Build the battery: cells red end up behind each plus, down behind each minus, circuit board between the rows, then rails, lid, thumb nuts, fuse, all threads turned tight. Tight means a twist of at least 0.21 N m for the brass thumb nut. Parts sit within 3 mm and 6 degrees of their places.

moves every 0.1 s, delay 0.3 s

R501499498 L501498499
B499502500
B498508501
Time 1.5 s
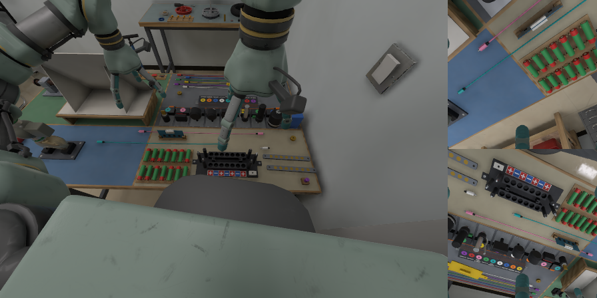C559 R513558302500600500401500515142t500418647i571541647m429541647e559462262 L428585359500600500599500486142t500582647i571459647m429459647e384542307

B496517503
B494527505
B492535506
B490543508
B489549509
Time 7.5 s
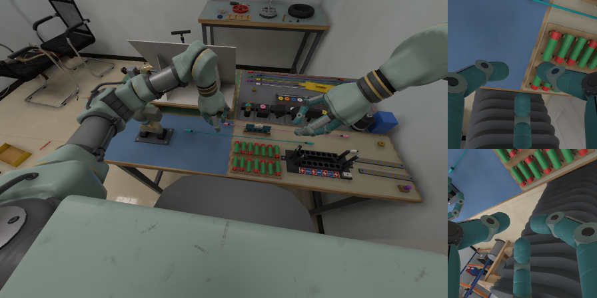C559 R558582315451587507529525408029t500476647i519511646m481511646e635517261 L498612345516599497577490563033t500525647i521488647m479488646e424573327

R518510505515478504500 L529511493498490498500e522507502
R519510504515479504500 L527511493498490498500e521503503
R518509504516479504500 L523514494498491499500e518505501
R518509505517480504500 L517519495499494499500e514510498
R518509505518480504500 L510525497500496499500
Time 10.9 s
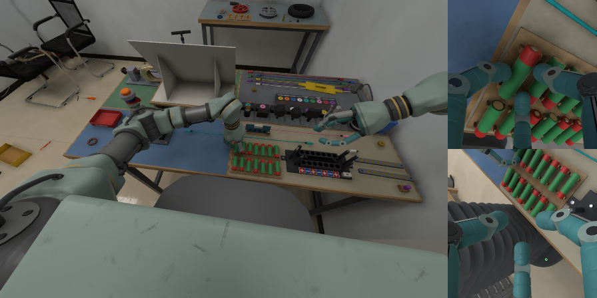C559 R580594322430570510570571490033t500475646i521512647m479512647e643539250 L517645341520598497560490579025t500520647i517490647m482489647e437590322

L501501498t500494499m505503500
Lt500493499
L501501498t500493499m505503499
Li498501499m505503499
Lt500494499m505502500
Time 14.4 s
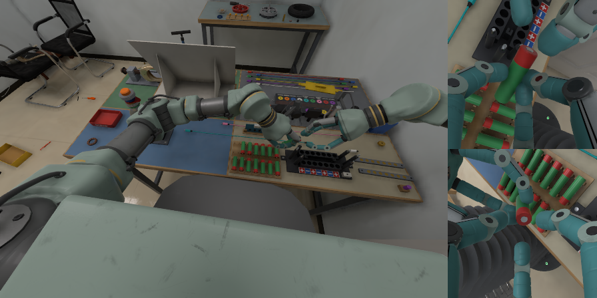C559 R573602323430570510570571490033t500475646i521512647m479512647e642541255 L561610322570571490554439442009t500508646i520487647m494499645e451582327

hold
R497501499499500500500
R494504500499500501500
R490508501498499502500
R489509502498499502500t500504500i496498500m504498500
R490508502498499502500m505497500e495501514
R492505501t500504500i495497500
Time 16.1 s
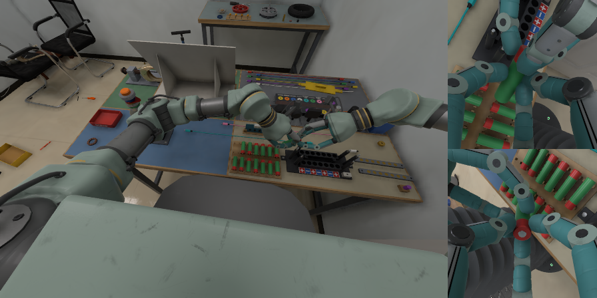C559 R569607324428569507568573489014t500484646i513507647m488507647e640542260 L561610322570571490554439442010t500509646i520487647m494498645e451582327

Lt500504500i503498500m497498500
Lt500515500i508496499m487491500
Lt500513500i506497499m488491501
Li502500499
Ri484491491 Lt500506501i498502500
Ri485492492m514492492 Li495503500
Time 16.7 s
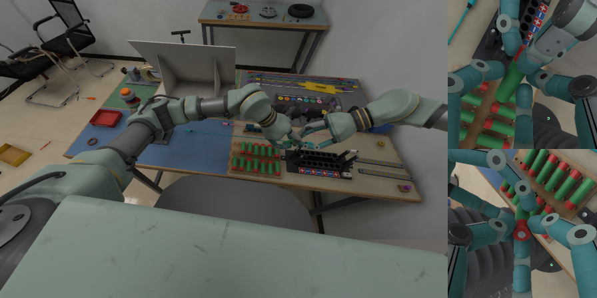C559 R569607324428569507568573489013t500485646i513507646m489507646e640542260 L561611322570571490554439442027t500518646i526484647m486494645e451582327

L499499499t500502501i494504500
hold
Lt500501501
hold
Lt500500501
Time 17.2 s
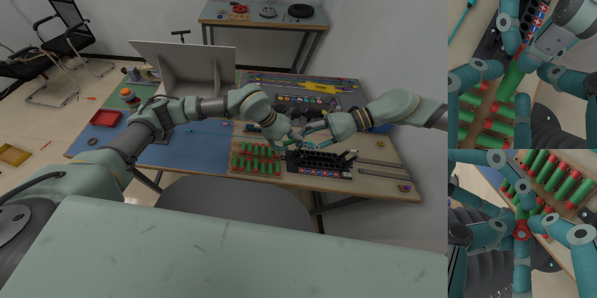C559 R569607324428569507568573489013t500485646i513507646m489507646e640542260 L561611322570571490554439442035t500525646i523486646m479488646e451582327

L499498499i499501500
R500499499 L497496499
R503499499500500498500 L493494500i498501500
R515500500499500493500 L487492502498496501500
R529502501499500486500 L481492504496491503500t500499499i499500500
R545505503498500478500 L476497507491482507500
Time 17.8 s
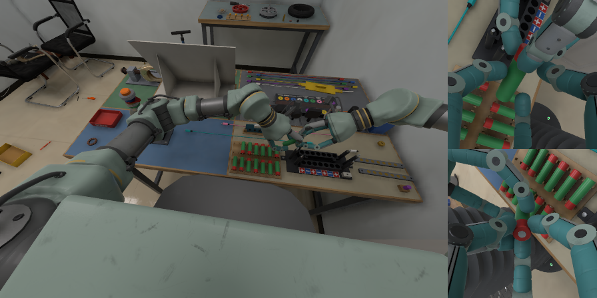C559 R569607324428569507568573489013t500485646i513507646m489507646e640542260 L561610322570571490554439442034t500525647i522487647m479488646e451582327

R556506504498500473500 L472505510487474511500i501500500
R563507504497500470500t500511495i484491491m515492491e497487504 L470513512483466514500
R566508504497500469500t500513494i482490490m517491490e497492505 L469516514482463515500
R566509505497500469500t500514493i480489488m519490488e496496509 L469518515481461515500
R563510505498500470500t500515492i480488487m520489487e496497509 L470518515481461516500
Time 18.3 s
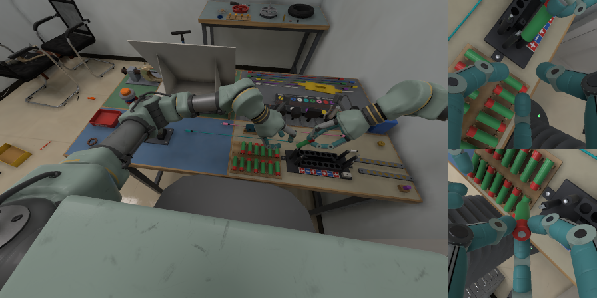C559 R588610325450586505585551487013t500485646i513507646m488506646e640536259 L551610326564577498572439465032t500524646i521488647m479488646e445580328

R554514504498500474500e496501510 L469518515481461516500
R543519502498500479500e496507512 L470518515481461516500
R528523500499499487500e498514509 L470518515481461515500
R516523499t500512494i483490490m517491490 L471519515482463515500
R507519498500500498500t500510495i486491492m514493492 L476523512485469512500
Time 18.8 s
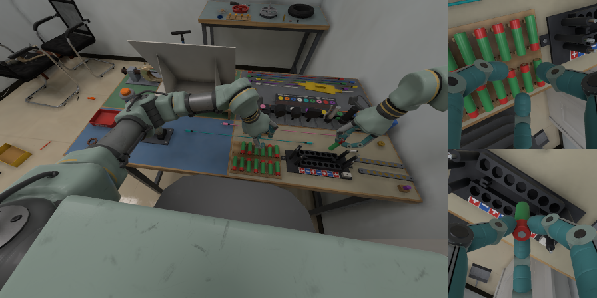C559 R617616327491600501599509486012t500485646i512507646m488506646e639536262 L537619333541591505585459532033t500524646i521488647m479488646e443579328

R503511498 L482527508489477510500
L489529504494487506500
L494528501
L497521500e502516493
L499513499500500500500
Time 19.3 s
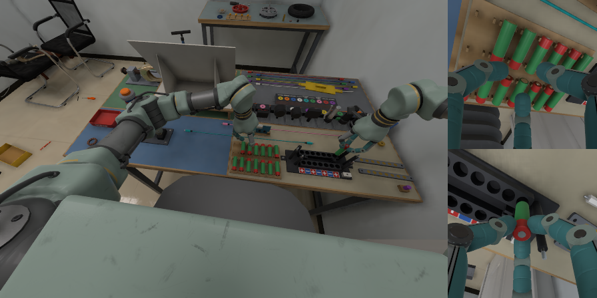C559 R624625327500600500599500486013t500485646i513507647m488506646e639540263 L525631339521598498562488577033t500524646i521488647m479488646e444582327

hold
hold
hold
R499500499 L499503499
R498502499 L499507500
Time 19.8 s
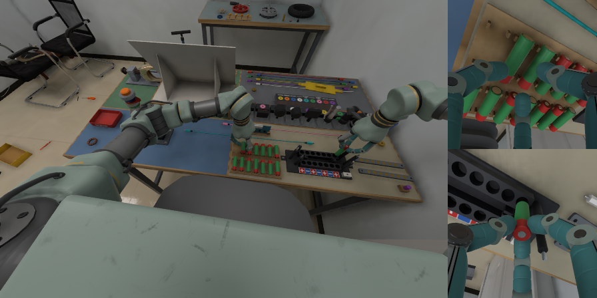C559 R624625327500600500599500486013t500485646i513507647m488506646e639540263 L525638339520598497561490579033t500524646i521488647m479488646e445586325

R498505499 L498512500
R498506500 L499513500
R499506500 L499513500
R499506499 L499511499t500496500i496502500m503501500
R499507498 L499507500t500495500m504502500
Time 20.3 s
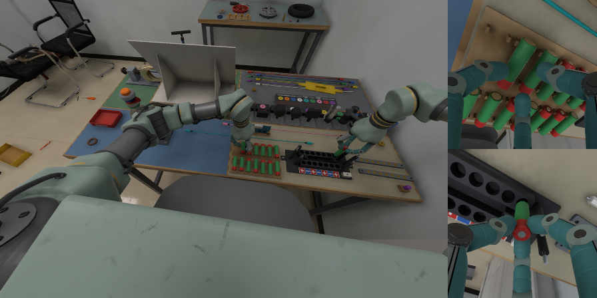C559 R624627327500600500599500486013t500485646i513507647m488506646e639541263 L525642340520598497561490579033t500524646i521488647m479488646e445588324

R499507498 L499504499i496502500
R499508499 L500501499t500496500i495502500m504502500
R499508499 L501500499t500495500i499500500m504502500
R499507499 L501500499
R499505499 L501500499t500495500i500500499m504502500
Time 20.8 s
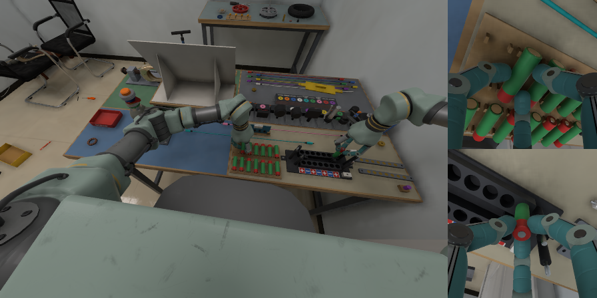C559 R624631327500600500599500486013t500485646i513507647m488506646e639543264 L525646340520598497561490579024t500520647i518489647m483490646e445590323

L501500498t500495500m504503500
Lt500494500m504503500
L501500498t500498500i499501500m504503500
Lm505503500
Lt500501499i499501500m505503500
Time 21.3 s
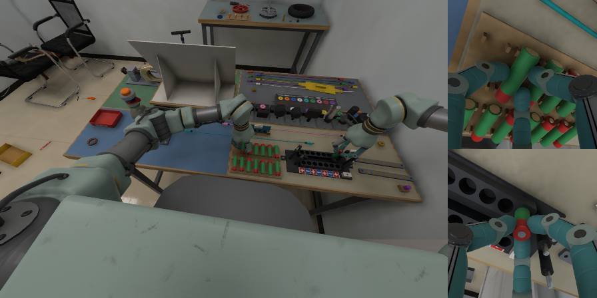C559 R624634327500600500599500486013t500485646i513507647m488506646e638544265 L525646340520598497561490579019t500514647i520488647m487492647e446590323

Lm506504499
Lt500499499m502501498
Lt500493498i492504497m508504495
Lt500489495i486508493m514507491
Rt500508496i489493494m511495495 Lt500486493i481510491m517509489
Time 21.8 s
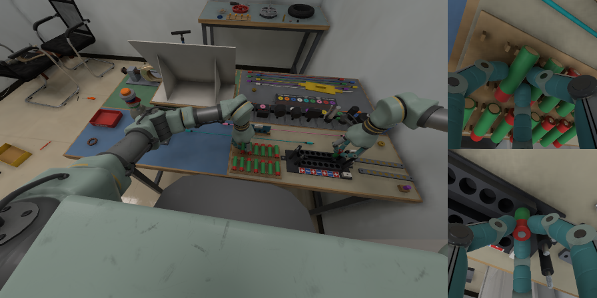C559 R624634327500600500599500486013t500485646i513507647m488506646e638544265 L526646340520598497561490579016t500514646i521488647m490495648e446590323

Rt500503499i496498498m504498498 L499498499500500499500t500489494
Rt500499500i501500500m499500500 L499495499m513505492
Rt500498500i502501500m498501500 L499489499501502498500t500492496i484510492m511503494
Rt500498500 L499482499503506497500t500494497i487509494m508502496
R499496499 L500472498507514494500
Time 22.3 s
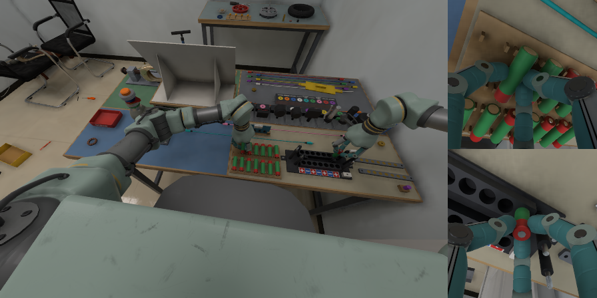C559 R624634327500600500599500486015t500484646i514508647m487507647e638544264 L526646340520598497561490579010t500509645i520488647m494499644e446590323

R498492499t500497500i503501500m497502500 L504465495512523491500
R496483499t500494500i507504500m493504500 L513462490516531488500
R492473499500500502500i506504500m493504500 L522464485518536486500i486509493m510502495
R483462498501500507500 L531467481518538485500t500492496i484510492m511503494
R472457496502500513500 L536470479519539484500t500491495i483511491m513504493
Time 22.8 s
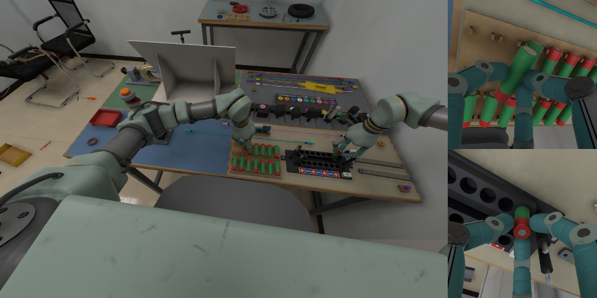C559 R624632327500600500599500486023t500479646i517509647m484509647e638543264 L528634339530595503577473558010t500509645i521488647m494499645e441585325

R459456494503500520500m499501500 L539471478519539484500t500490495i482512491e511502500
R450458492503500525500 L540472478519539484500
R445459491504500529500 L539472478519539484500
R444461490504500530500 L538473479519538484500t500494497i487509493m509501496
R445462490504500531500 L533476482516533486500
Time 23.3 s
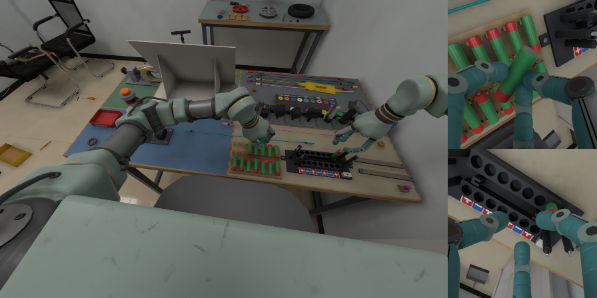C559 R610614326477597503596523486032t500476646i521512647m479512647e641539257 L545620330555583504583445494010t500509645i520488647m494499645e444583326

R446466491504500529500 L527481486513527489500
R450476493503500524500e501507497 L516487491508517493500m509501496
R456489496502500518500e500507502 L508492495505509496500
R466502498501500511500e498507508
R476511500501500506500e497507511
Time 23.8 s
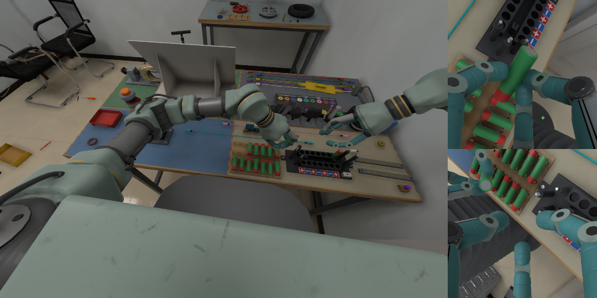C559 R584598322437578509577563489032t500476646i521512647m479512647e643543251 L560610322569572491556439444010t500509645i521488647m494498645e450581328

R485512500e497505510
R492508500
R496503499
L499499498
Li487510493m509500496
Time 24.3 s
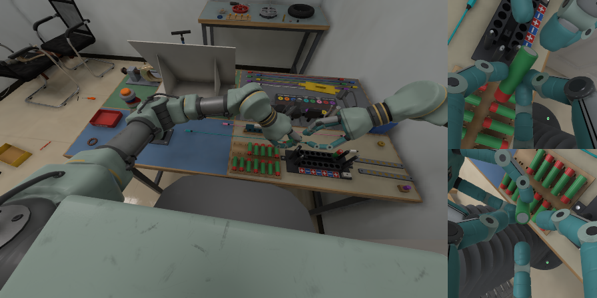C559 R573601322430570510570571490032t500476646i521512647m479512647e643545253 L561609322570571491554439442010t500509645i521488647m494498645e451581327

hold
Li487508494m509503495
hold
R496501499
R494503500500500499500
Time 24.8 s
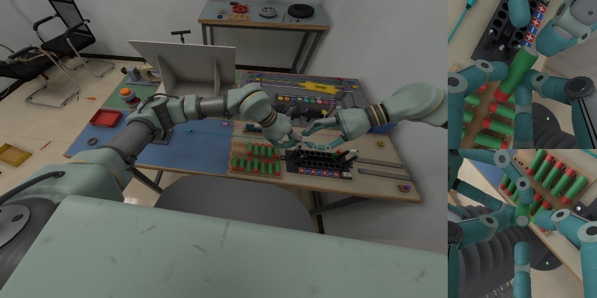C559 R573601322430570510570571490032t500476646i521512647m479512647e643545253 L561610322570571491554439442010t500509645i521488647m494498645e451581327

R490507500
R489508501499500499500t500503501i496498500m504498500
R489508500t500504501i495497500m505497500
R491505500t500505500
Rt500506500i495497500m505497500
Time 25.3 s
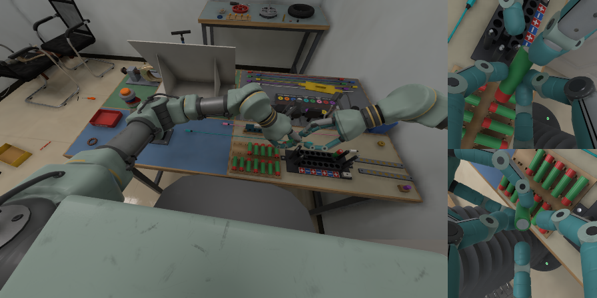C559 R571604323430571509570570490032t500476646i521512647m479512647e642546255 L561610322570571491554439442010t500509645i521488647m494499645e451581328

R497500499t500506500i495497500m505497500
Rt500505500i495497500m505497500
Rt500506500i499499500m505497500
Rt500502499i498499499m502499499
Rt500507496i490494494m509495495 Lt500495498i490507496m507502496
